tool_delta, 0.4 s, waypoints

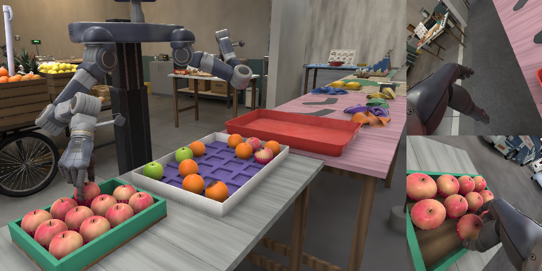R -323 381 698, 0 100 0, 1 0 -100, 40, tips 15 11 125, 15 86 126, 6 45 63, -10 43 56, -22 42 51. L 154 188 1732, 0 100 -1, -32 -1 -95, 96, tips 15 12 123, 21 -106 124, 4 -106 125, -13 -107 122, -28 -104 102. Base. Camera 1257, 0 31 95, 100 1 0

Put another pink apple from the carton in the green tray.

R502499504500500500485t501518498i501482499m500500500r500500500l500500500 L500500500 B500500500
